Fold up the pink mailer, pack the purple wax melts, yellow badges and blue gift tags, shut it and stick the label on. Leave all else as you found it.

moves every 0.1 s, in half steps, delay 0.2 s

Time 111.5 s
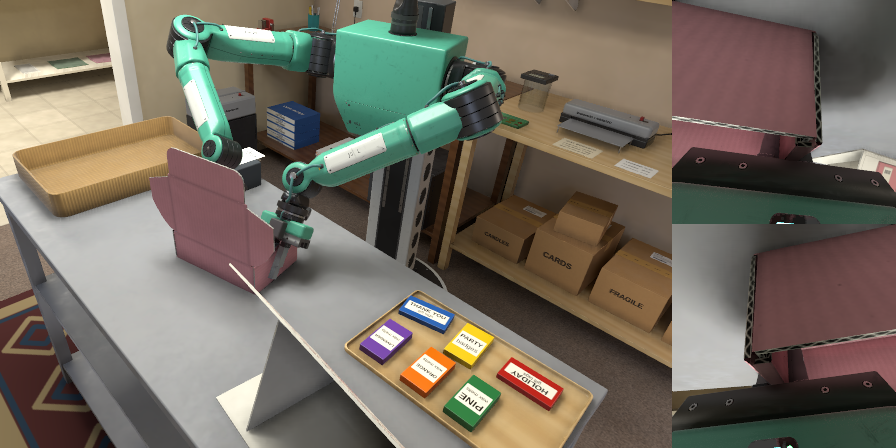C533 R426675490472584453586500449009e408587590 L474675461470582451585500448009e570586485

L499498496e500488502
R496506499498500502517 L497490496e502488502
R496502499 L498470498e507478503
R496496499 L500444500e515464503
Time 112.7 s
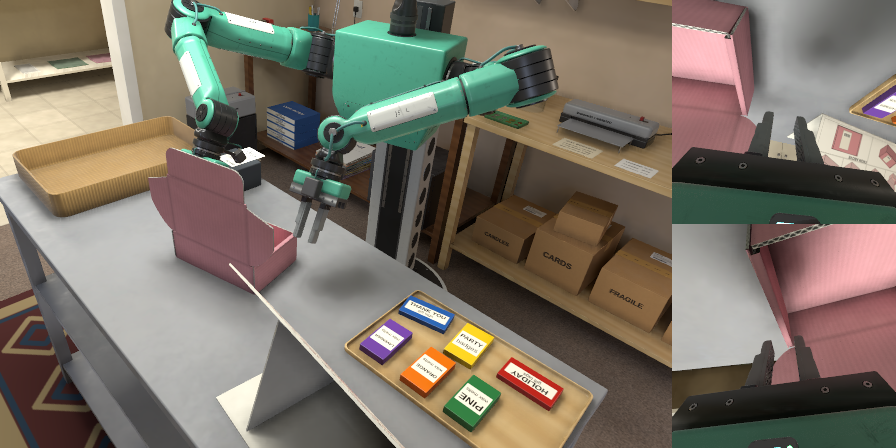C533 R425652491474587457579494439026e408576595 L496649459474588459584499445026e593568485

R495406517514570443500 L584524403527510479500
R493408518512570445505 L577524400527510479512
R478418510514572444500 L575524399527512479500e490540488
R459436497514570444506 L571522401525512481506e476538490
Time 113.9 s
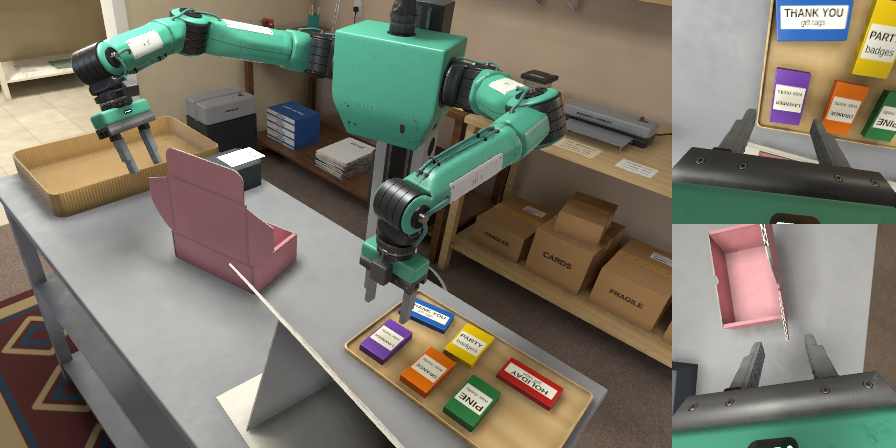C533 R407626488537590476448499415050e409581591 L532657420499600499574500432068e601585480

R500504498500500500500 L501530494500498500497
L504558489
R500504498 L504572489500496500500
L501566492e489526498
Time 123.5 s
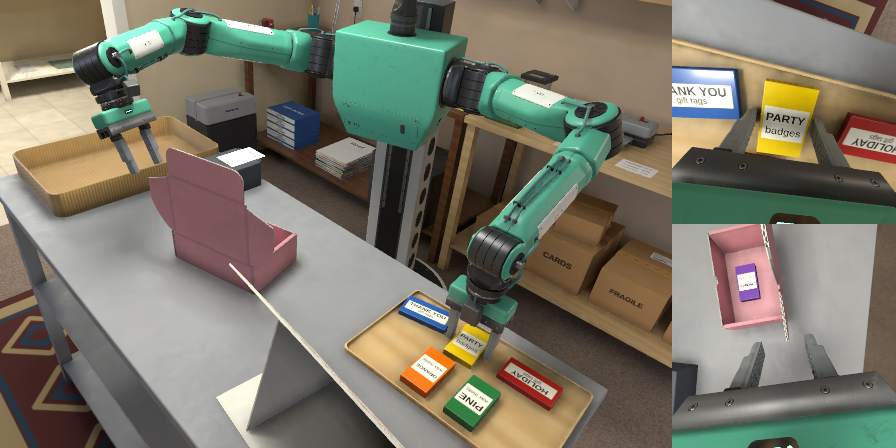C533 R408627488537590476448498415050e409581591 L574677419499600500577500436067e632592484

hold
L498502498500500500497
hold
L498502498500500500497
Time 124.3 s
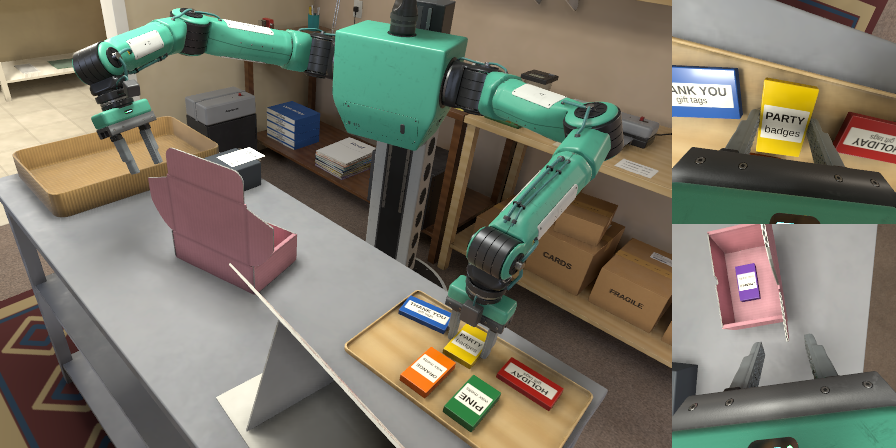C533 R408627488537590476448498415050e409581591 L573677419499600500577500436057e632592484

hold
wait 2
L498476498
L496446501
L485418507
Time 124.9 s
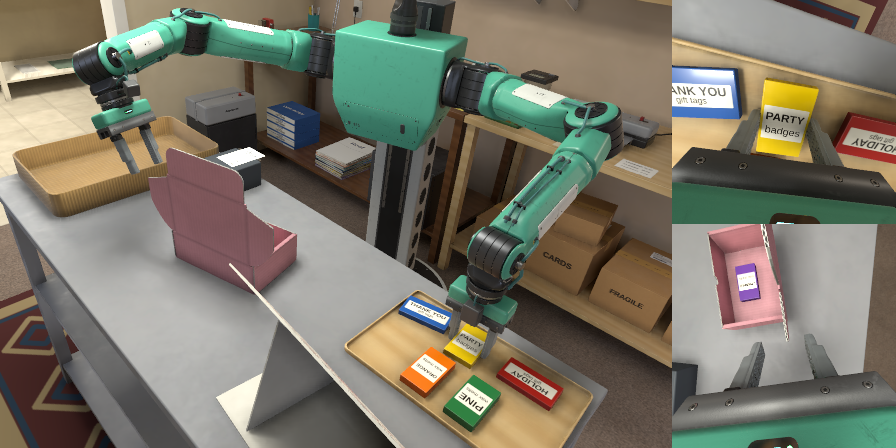C533 R408627488537590476448498415050e409581591 L574675419499600500577501436057e633591484

L471408518500494498500e497454507
L439424534500472498500e480450504
L410456549500450500500e463462497
L395482558500440500500e450472493
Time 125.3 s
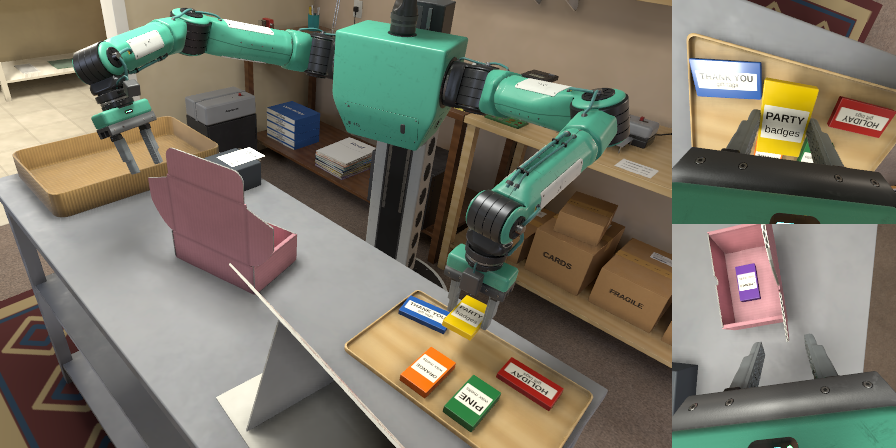C533 R408626488537590476448498415050e409581591 L567657423499600499582500443057e632583485

L393494561500436500500e441476491
L393496561500436500500e435476492
L393494561500436500500e430476495
L393496561500436500500e424476498
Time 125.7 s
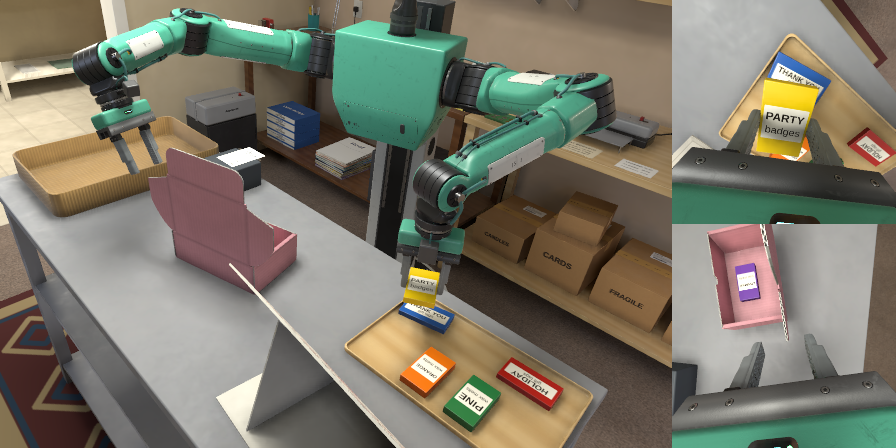C533 R408627488537590476448498415050e409581591 L544654436500600499599500486057e620577483

L393496561500436502500e420480499
L393496561500438502500e417478503
L395496560500438502500e414478508
L395494558500438500500e409480513
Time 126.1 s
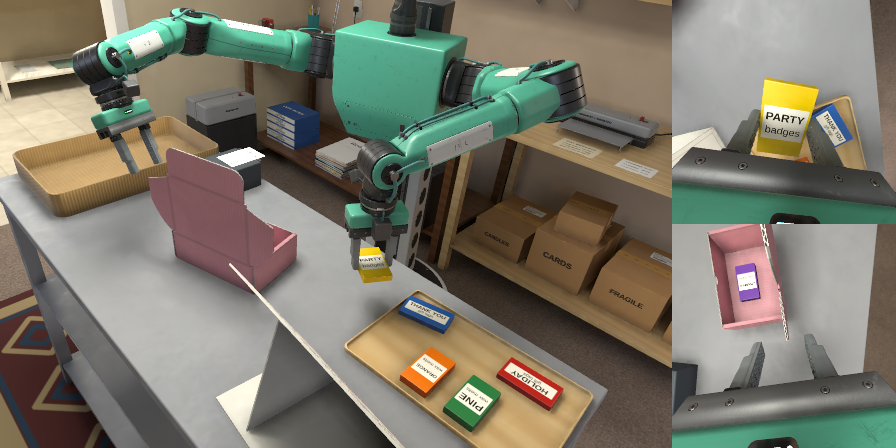C533 R407627488537590476448498415050e409581591 L523653448500600499596500527057e607573483

L393496559498436500500e403486516
L391496559498436500500e402488522
L393498557500440502500e401492527
L392498555500456502500e402498530
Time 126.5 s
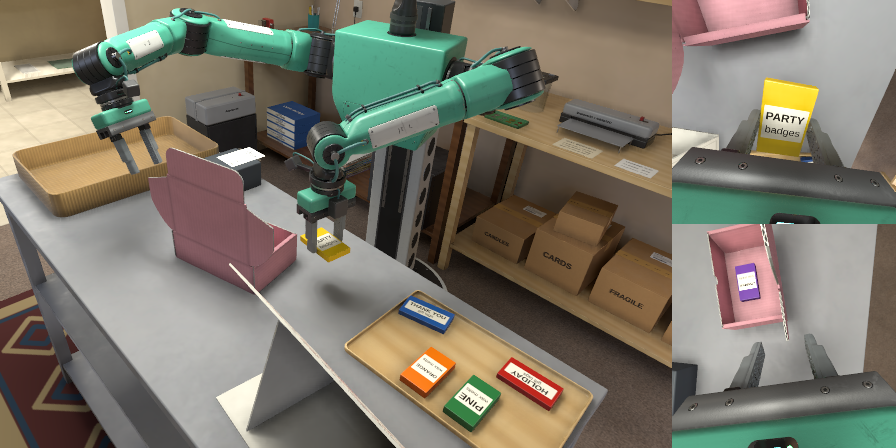C533 R407627488537590476448498415050e409581591 L497651463501600499569500572057e581568487

L390498553500476500500e405508534
L390500553500490500500e403518536
L394506552e406524540
L399526549e408534543
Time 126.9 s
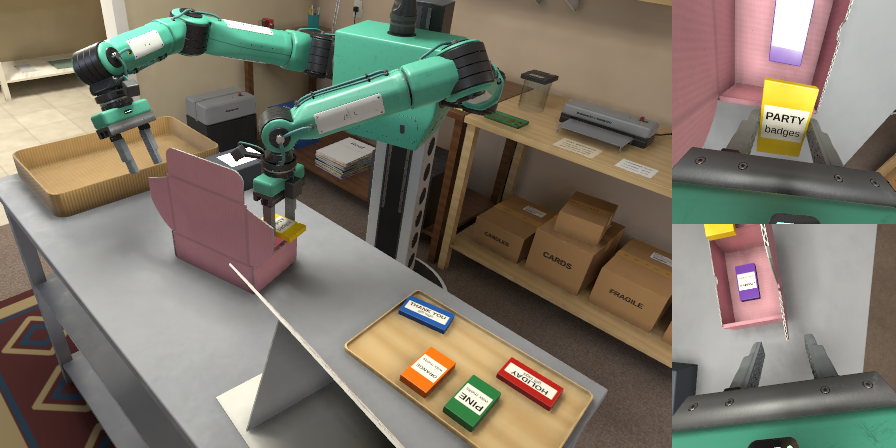C533 R407627488537590476448498415050e409581591 L476650474501600500552500586057e565569492

L412552543
L446586524
L481604506
L499580496
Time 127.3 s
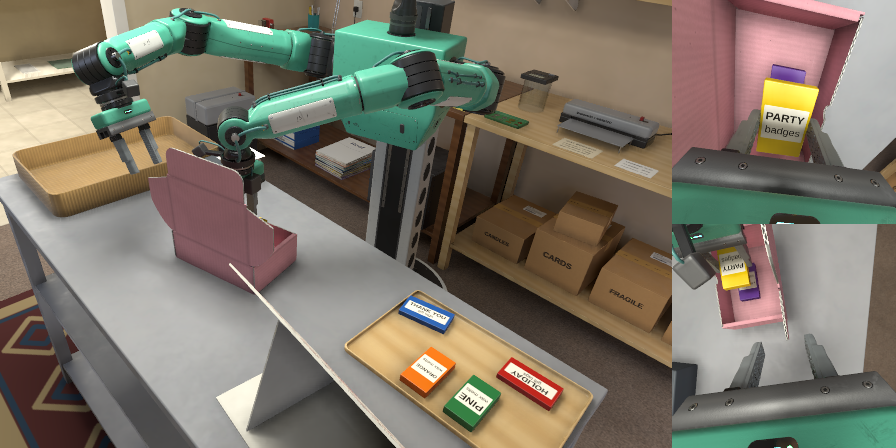C533 R407627488537590476448498415050e409581591 L455661485502600500551499586057e542581502

L503542495e498518498
L502522498498500502500e498502500
L502520500500500502513
hold
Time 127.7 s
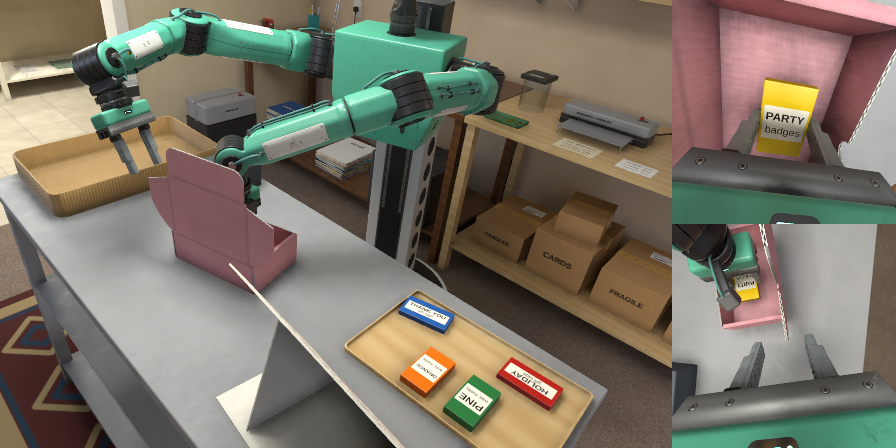C533 R407627488537590476448498415050e409581591 L455672484501600500551500586057e540587502

L501506496500500500500
hold
L500498500
L502476498
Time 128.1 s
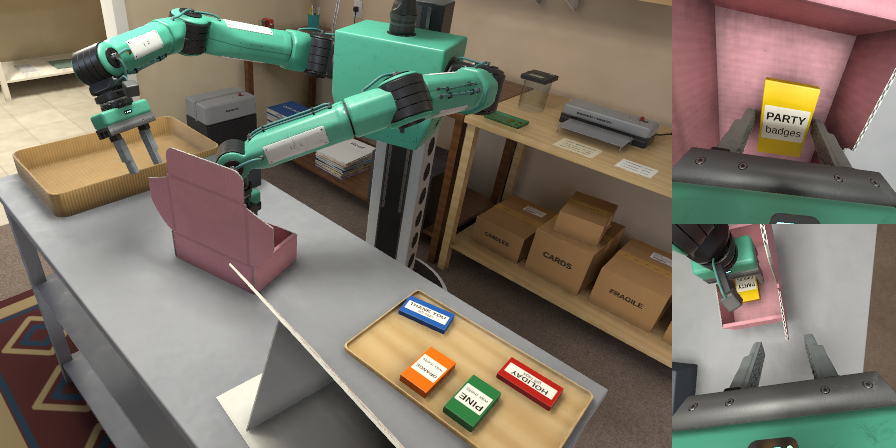C533 R407627488537590476448498415050e409581591 L455674484500600500551500586070e540588501

L502450498
L505420495
L517402491e524438500
L546410475e548432487
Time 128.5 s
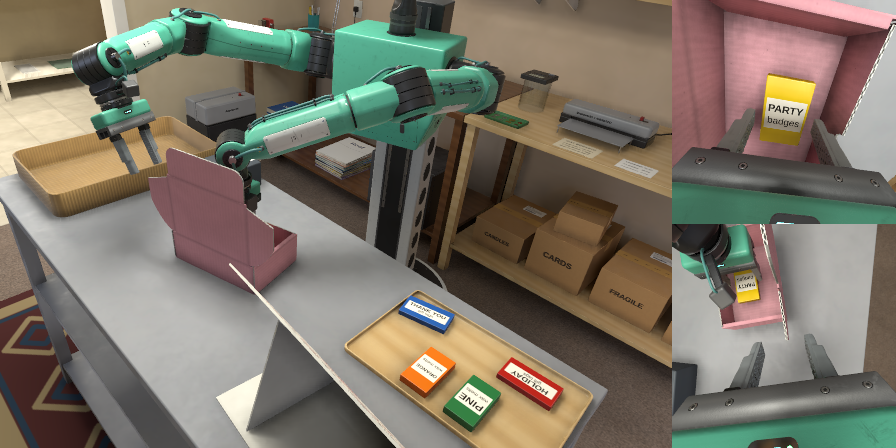C533 R407627488537590476448498415050e409581591 L455666485500600499551500586070e541585501

L576438461e574444470
L596470450e588458461
L604492444
L604502444
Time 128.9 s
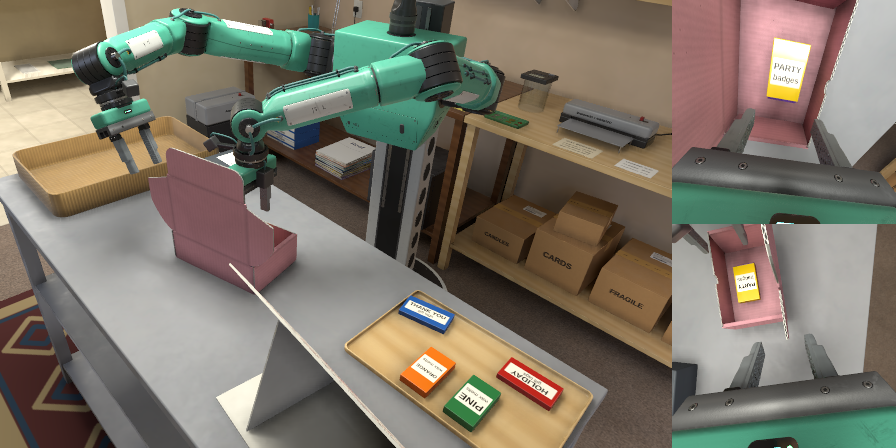C533 R407627488537590476448498415050e409581591 L470649477500600499551501586070e557569496

L608506445e596486468
L608510447e591488475
L607510450500502498500e592494479
L607514452502502498500e595510476
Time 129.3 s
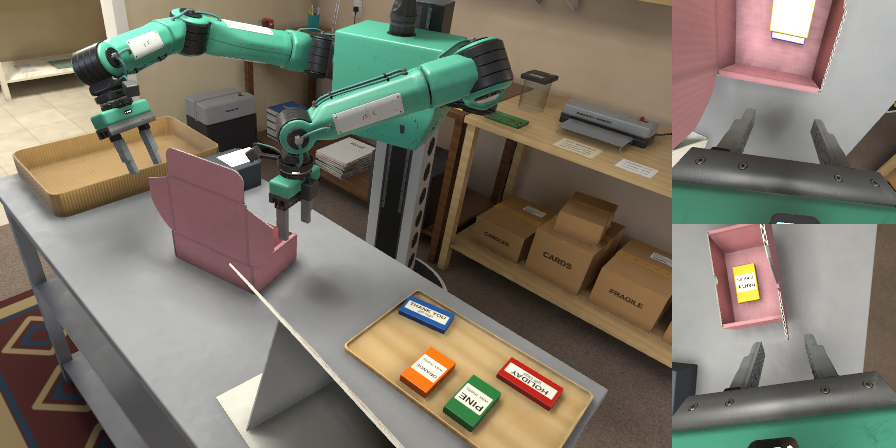C533 R407627488537590476448498415050e409581591 L490649467500600499551501586070e573567490

L607516452502500500497e601524475
L607520454
L607520454
L606520456500502498500e594532493
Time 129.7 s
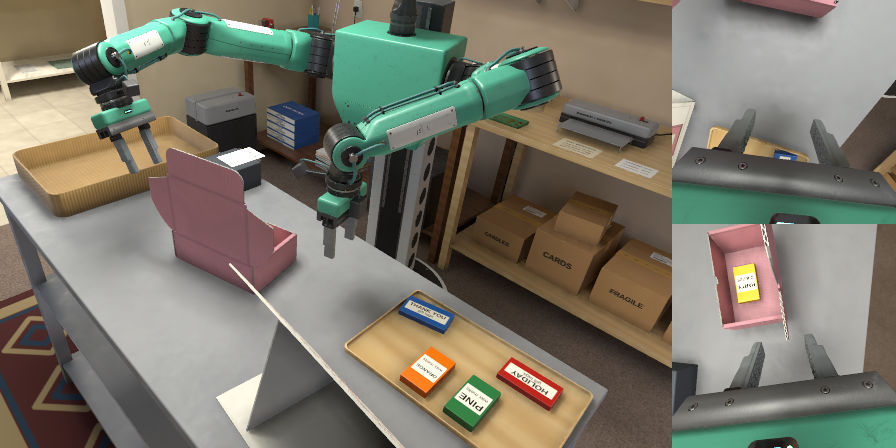C533 R407627488537590476448498415050e409581591 L514652457500600500552500585067e594568485

L608520456
L610522455
L604520456
L583516464
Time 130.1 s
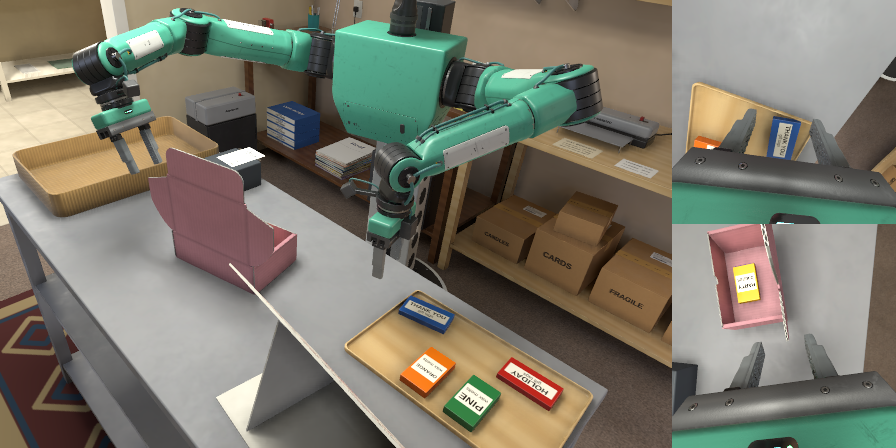C533 R407627488537590476448498415050e409581591 L537656448500600499553500585067e615574483

L558512475e550526507
L530508486e529524503
Le510512500
L498502498500502500500
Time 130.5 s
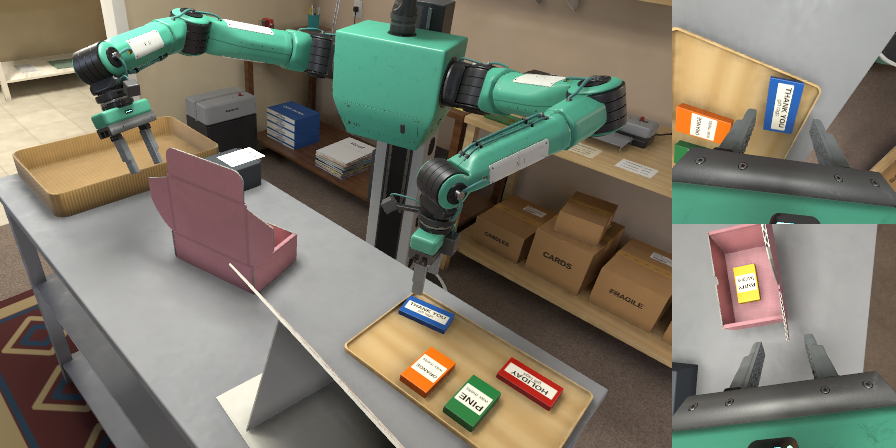C533 R408627488537590476448498415050e409581591 L554658441500600499553501585067e630580485

hold
hold
L504530491
L510556486500498500500
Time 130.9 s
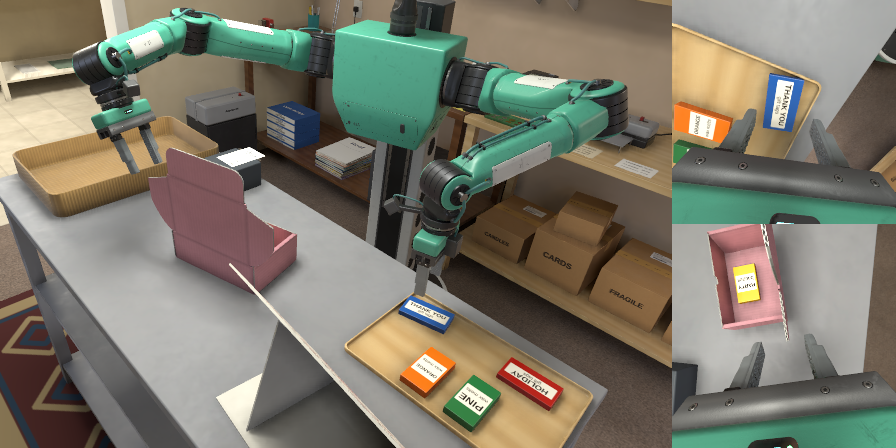C533 R408627488537590476448498415050e409581591 L554658441500600499553501585067e632581485

L508570488e493522493
L503566493
L500548498
L500532498
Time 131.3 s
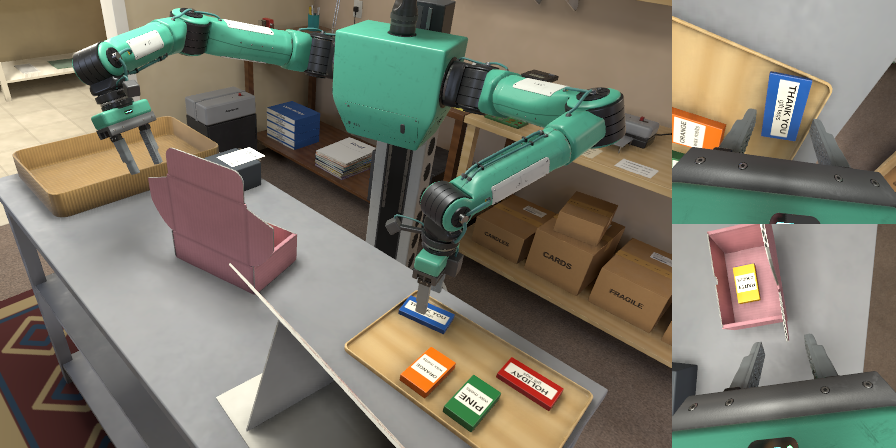C533 R408627488537590476448498415050e409581591 L556670439500600499553500585067e631585484

L498524498
L498522498
L500514498
hold
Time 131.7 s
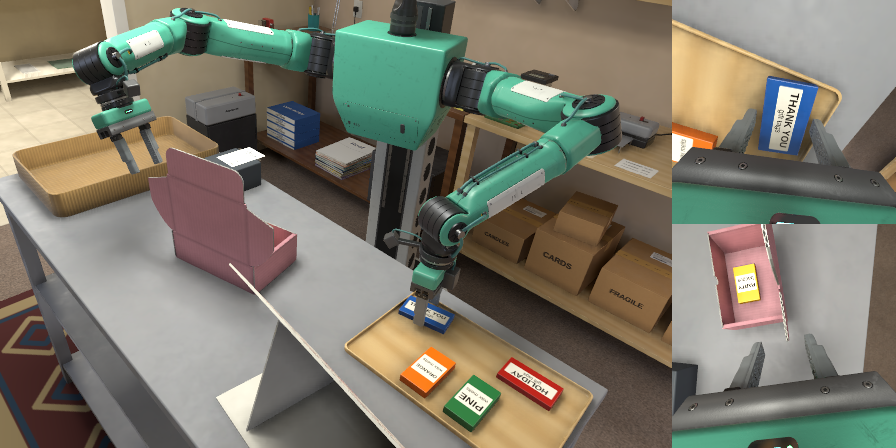C533 R408627488537590476448498415050e409581591 L556677439500600499553501585067e630589483

hold
L498502498500500500497
L498502498
L498502498502500500497
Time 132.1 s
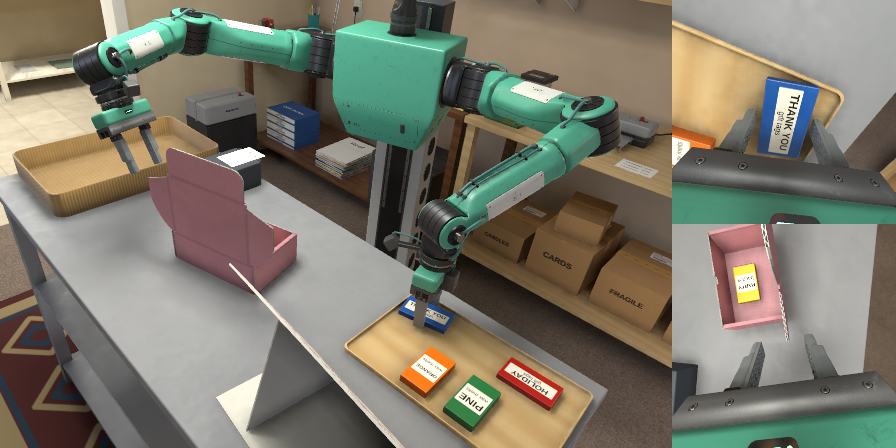C533 R408627488537590476448498415050e409581591 L556677439500600499553501585064e630589483

hold
L500502500500500500497
hold
L500502498500500500497
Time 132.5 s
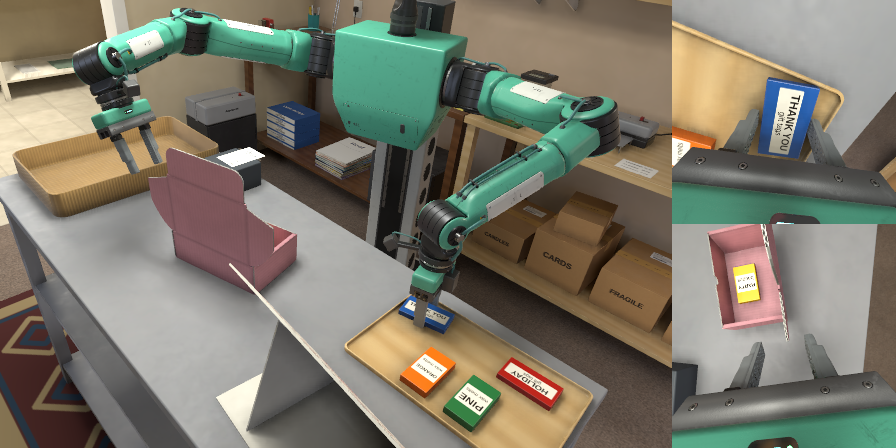C533 R408627488537590476448498415050e409581591 L556677439500600500553500585058e630589483

hold
L498502498500500500497
hold
hold
hold
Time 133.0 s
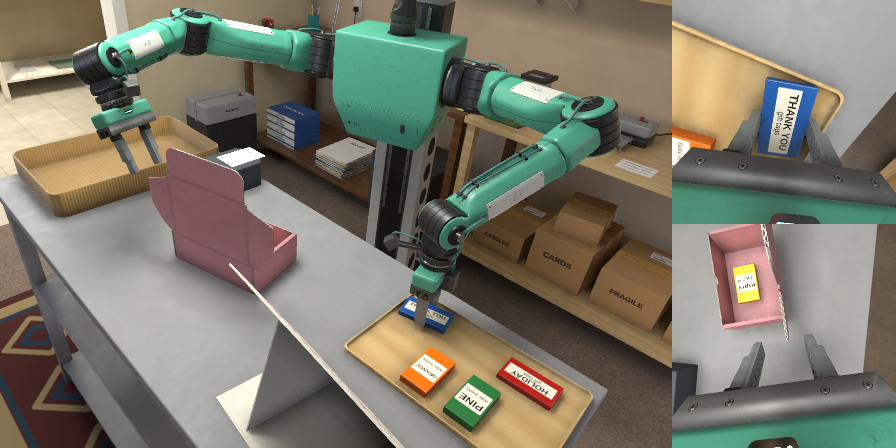C533 R408627488537590476448498415050e409581591 L556677439500600499553500585055e630589483

L500478498
L498448498
L485418505e501460508
L468406512e487450506
L436424526
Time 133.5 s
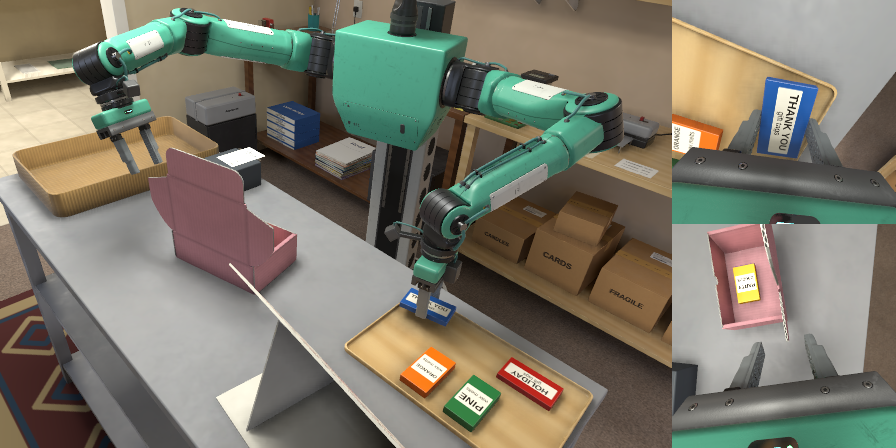C533 R408627488537590476448498415050e409581591 L556670439500600499553500585055e631587484

L405454538
L390478543
L388490541500498498500e411484490
L386494546e405486493
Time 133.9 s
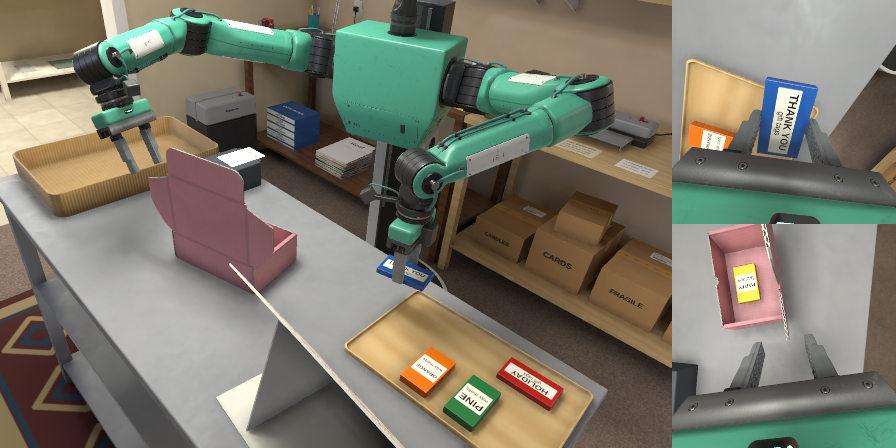C533 R408627488537590476448498415050e409581591 L540655446500600499553501585055e623579484

L386494546e404490498
L386494546e405494501
L386494546e403498506
L389494547e403498512
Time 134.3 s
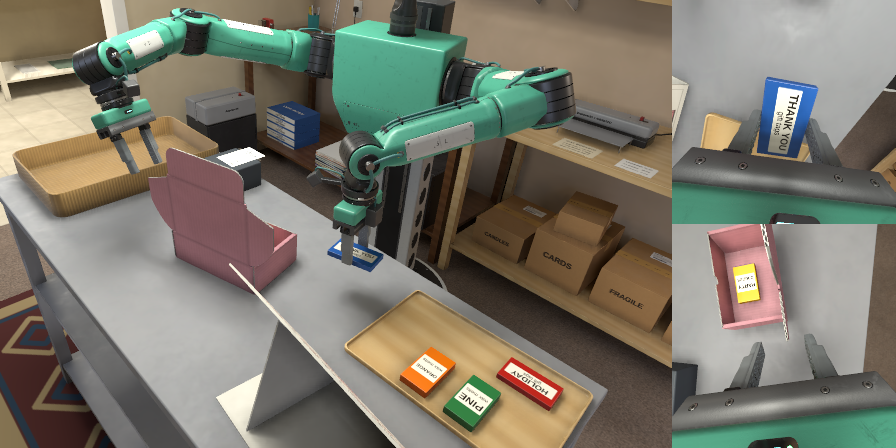C533 R407627488537590476448498415050e409581591 L515653456501600499552500585055e603576482

L389496549500498502500e401502516
L391498549e402502522
L391498551e400502529
L390496553
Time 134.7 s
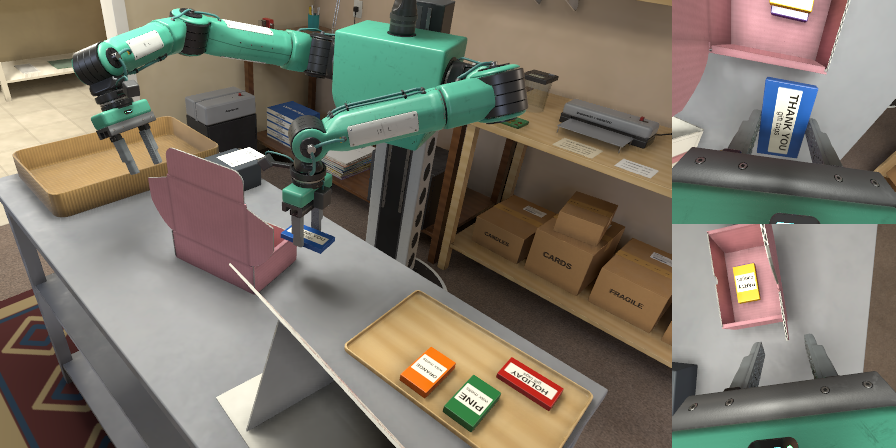C533 R407627488537590476448498415050e409581591 L491651467501600500551500586055e581576484

L392500553
L393516550
L403534547e405534546
L436570530e435542532
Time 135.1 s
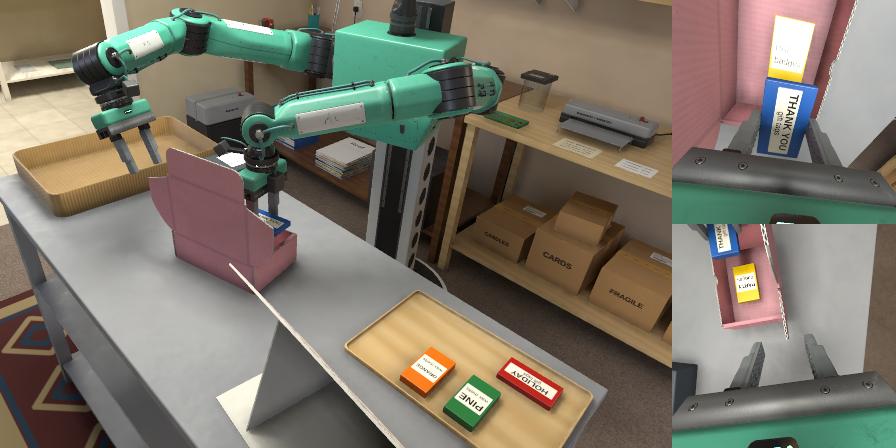C533 R407627488537590476448498415050e409581591 L464651480501600500551500586055e553580494

L472594511e464552513
L494576499
L499542496
L502522498
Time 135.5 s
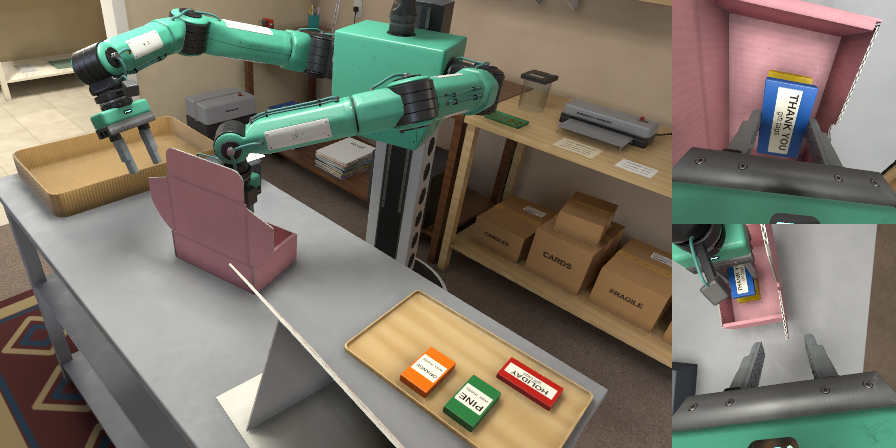C533 R407627488537590476448498415050e409581591 L455666484501600500551500586055e544588499

L502518498500500500513
L502512498
hold
hold
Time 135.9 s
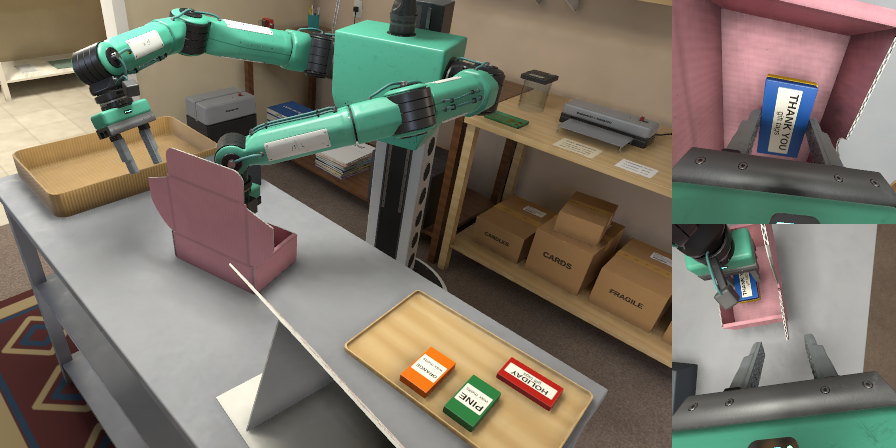C533 R407627488537590476448498415050e409581591 L455670484501600500551500586067e543592499

L502498498
L502476498
L502448498500500500497
L505414495e514448501
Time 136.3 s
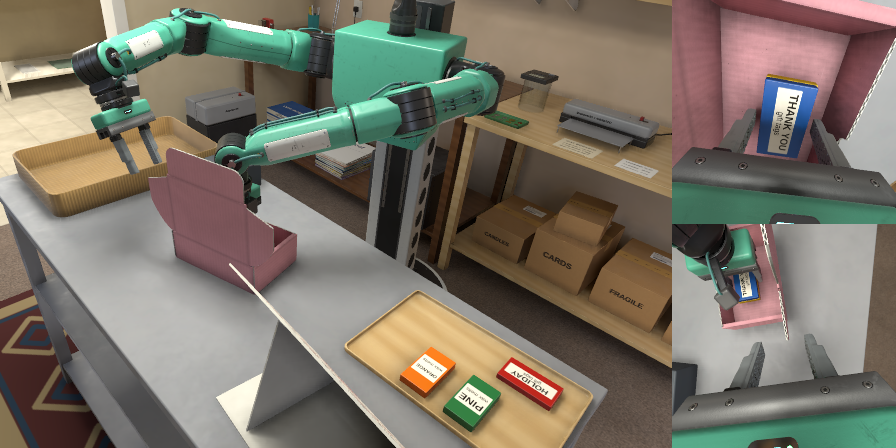C533 R407627488537590476448498415050e409581591 L455670484501600500551500586068e543592499

L514392489503500504497e529436495
L533388480514500522500e581444463
L551396470526500542497e638466434
L570406459537502558500e674504421
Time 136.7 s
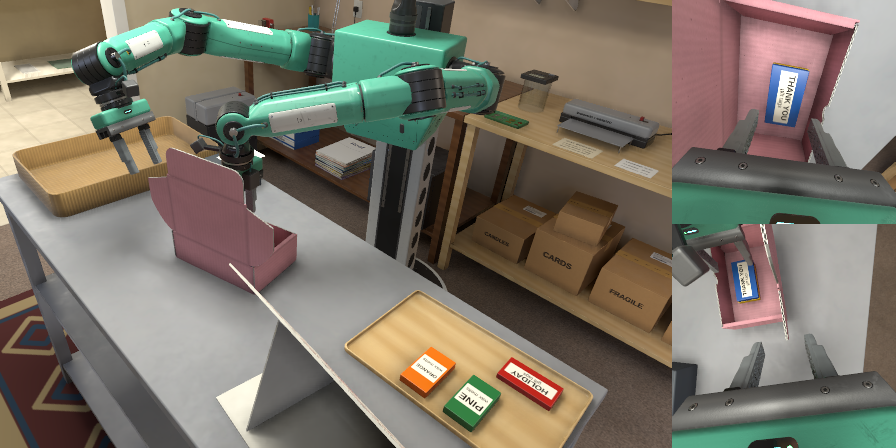C533 R407627488537590476448498415050e409581591 L457650483498600501551500586062e546582498

L575410454543502567497e686536429
L577416453543500569500
L575418454543500569497
L567420445545502569500
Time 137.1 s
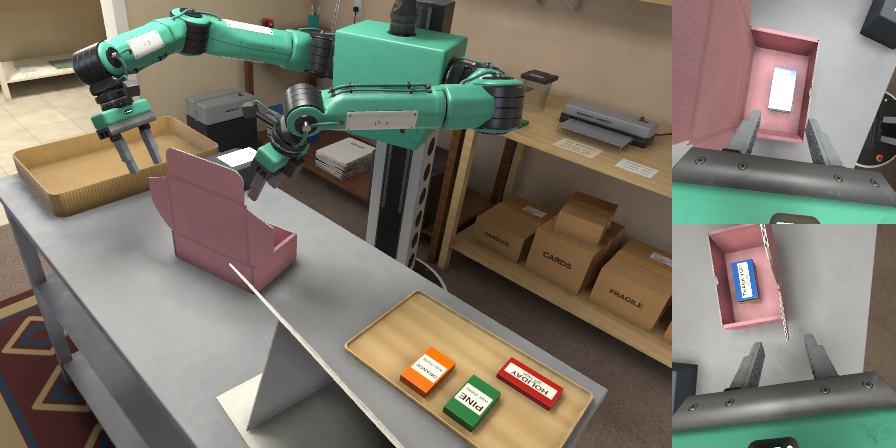C533 R408627488537590476448498415050e409581591 L472628475456586526552500586056e581581483

L548424432545502569497
L495452420541500566500e491622498
L443484415535500557500e414630508
L428512432523500534500e388592513
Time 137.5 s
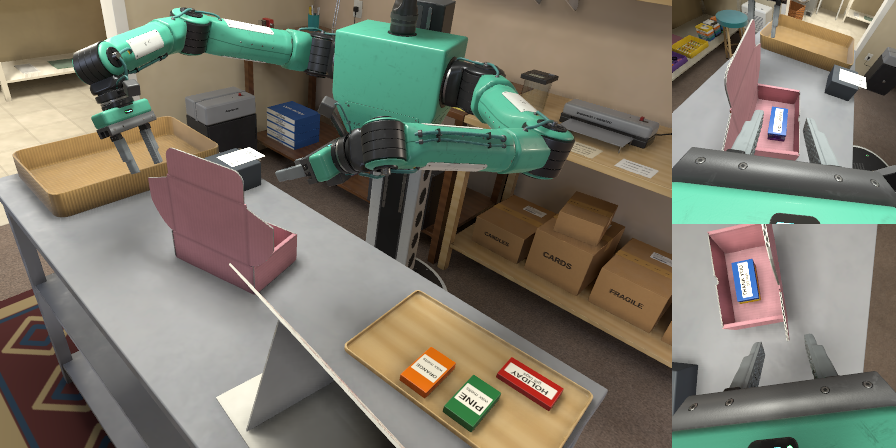C533 R408626488536590476448498415050e409581591 L483610460420537548552501586050e605607478

L441518454
L467510478
hold
hold
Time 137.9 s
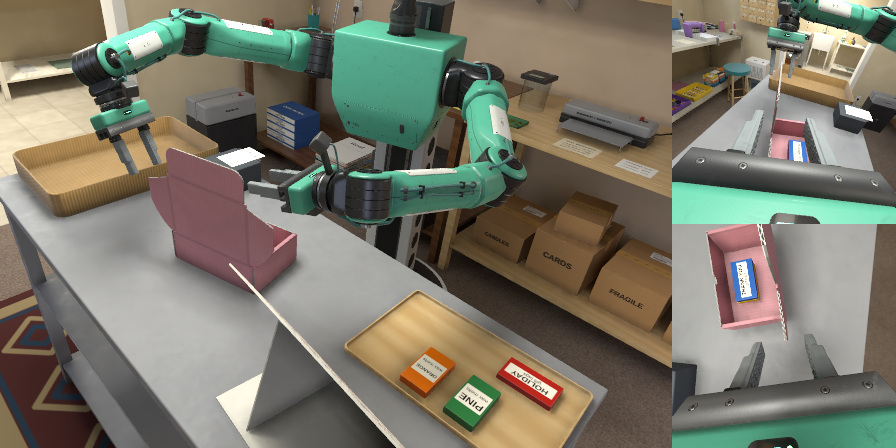C533 R407627488537590476448498415050e409581591 L472611449416520551552500585050e588618480

hold
hold
hold
R501512496 L490504502
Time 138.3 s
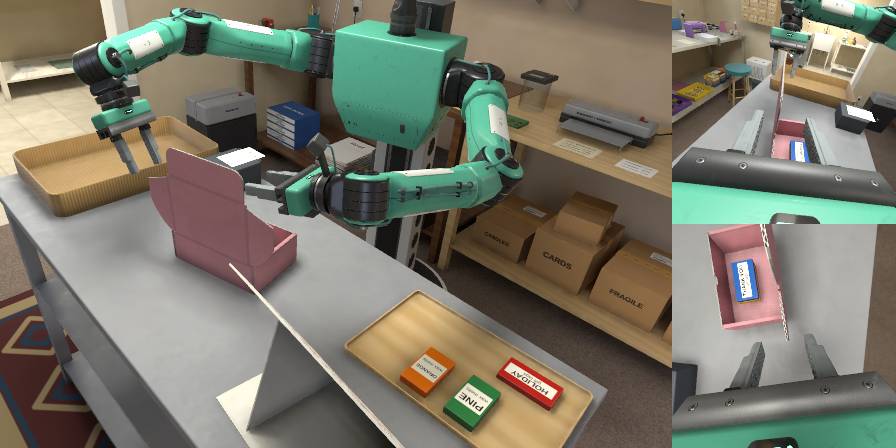C533 R407627488537590476448498415050e409581591 L472611449416520550552500586050e586617480

R505522493500500500484 L479508508502500500485
R508534490502500498500 L464512517
R510542488502500498486 L459512522500500500477
R508540490 L465512519
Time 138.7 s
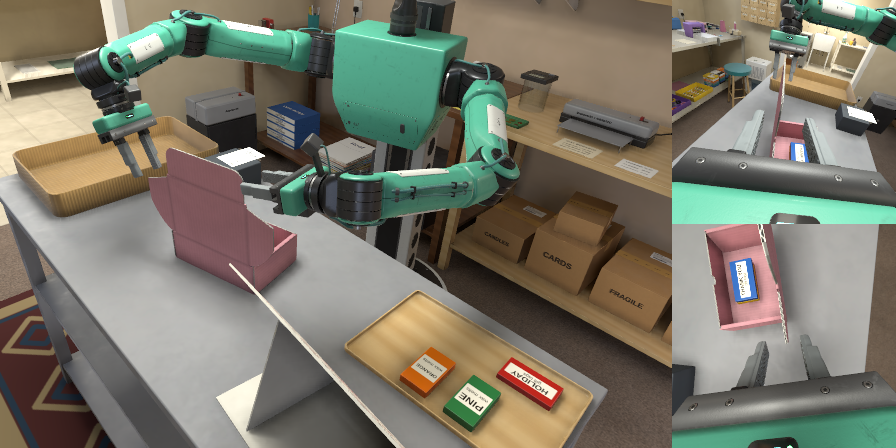C533 R408630487537590476448498415034e409582590 L469612450416519551552500586037e585618481

R507528493502502500474 L474510513500502500475
R503514495 L487506506
R500506498500500500500 L496502501
hold
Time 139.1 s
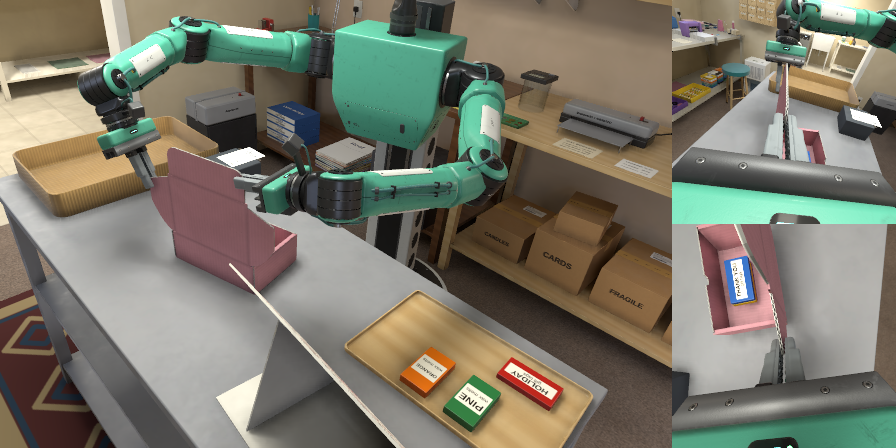C533 R410636485537590477447500415002e409586588 L462614454416519551552500585002e579619482

L498502502498500502500
L501504508482500512500
L507506515460500526500
L513512524435502543500e555542498
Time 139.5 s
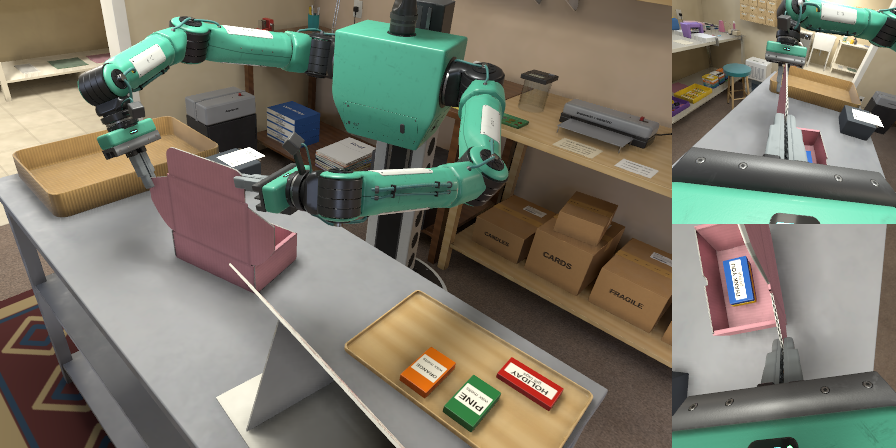C533 R410636485537590477448500415002e409586589 L462614455415520549551506586002e581620482

L516520532417502554500
L516528532407502560500
L513534526405504560500
L510538519405504560500e516590532
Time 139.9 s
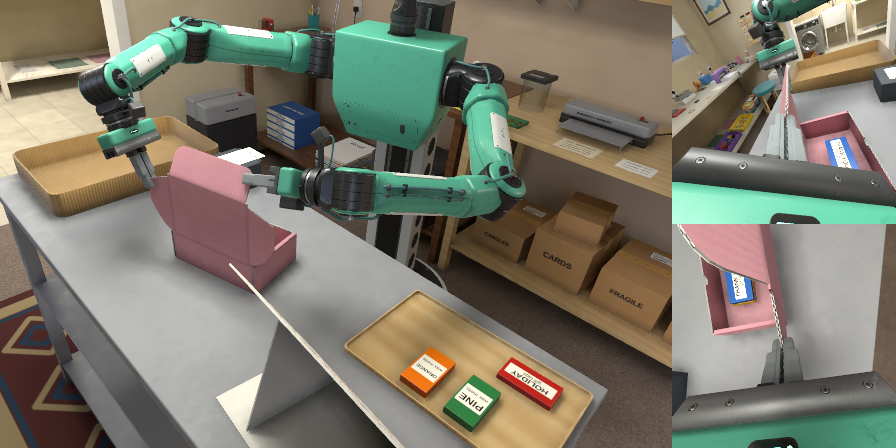C533 R410636486537590476448499415002e409586589 L466617461409514538537568563002e593632483

L506542513405504560500e501586536
L501544508403504561500e482586544
L496542501405504560500e462580548
L492538491407504558500e445562545
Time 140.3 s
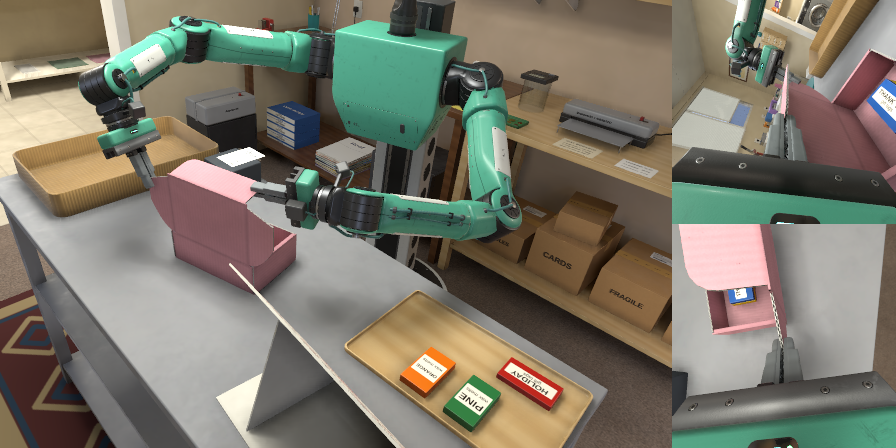C533 R410636486537590476448499415002e409585589 L468625463406500533499600498002e595651490

L487536486409502558500e436542538
L485528485416502552500e434520527
L485522485429502546500e438504518
L490512490458502528500
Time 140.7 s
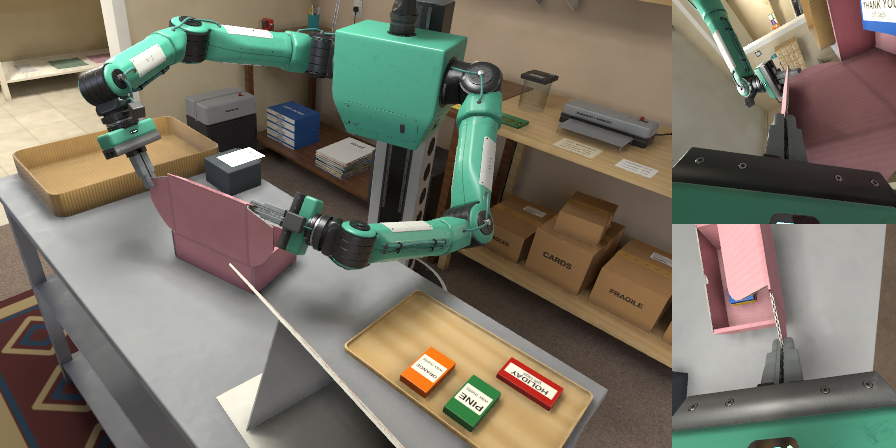C533 R410636485537590476448499415002e409586589 L466632461409488539466576444002e586660497

L496502499491500508500
L504490511535500479500
L510478521572502458500e556498485
L512470520588502447500
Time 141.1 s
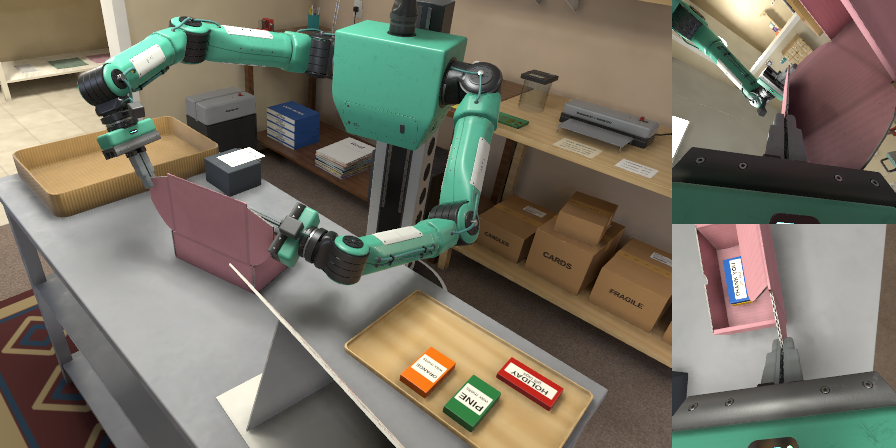C533 R409636485537590476448499415002e409586589 L465633460409486540461564434002e581661499

L509466517591502444500
L504464509591504444500
L500468502586504449516e527430458
L502476498566504461500
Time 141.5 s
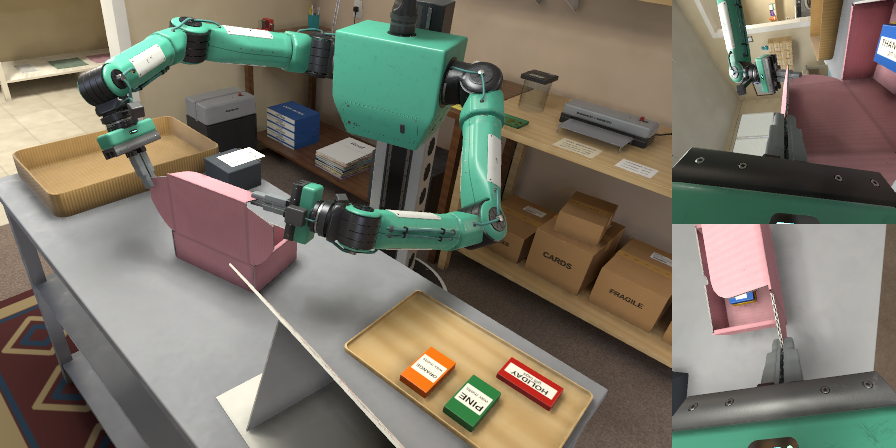C533 R410636486538590476448499415002e409586589 L467627464406497533491598484002e592656494

L505486493542502476500
L510496490520502488500
L516500489
L526502487496502501500
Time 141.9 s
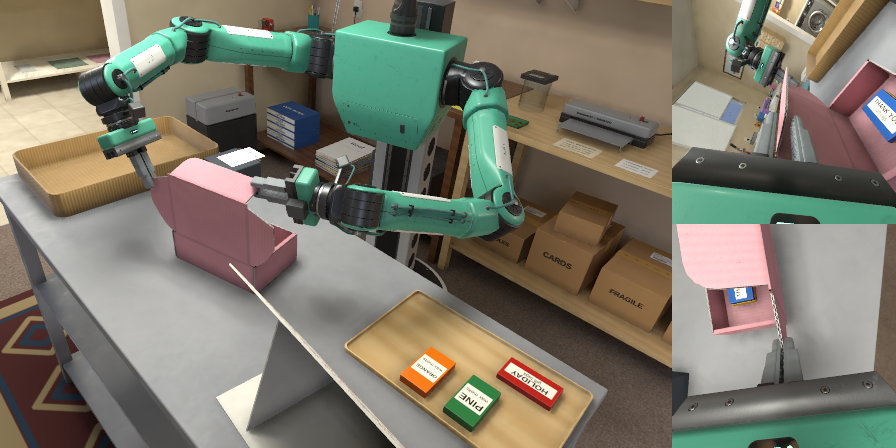C533 R410636485537590477448500415002e409586588 L469622463407506535516595527018e597644487

L534500484488508502503
L537500479460528501500
L534500477431546503506
L530498476417556503500
